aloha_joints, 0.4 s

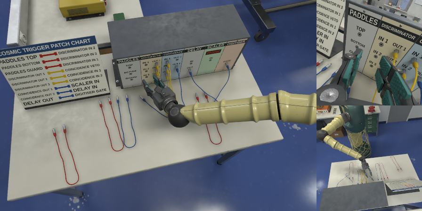R joints 114 47 40 97 13 47 115, 976 -397 171, 92 -20 -34, -21 -98 0, 40. Torso joints 680. Camera 594 -68 989, 31 -31 -90, -67 -74 2
[1.997, 0.814, 0.706, 1.700, 0.232, 0.828, 2.012, 0.35, 0.680]

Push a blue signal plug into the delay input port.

[1.831, 0.796, 0.741, 1.641, 0.008, 0.773, 2.145, 0.35, 0.680]
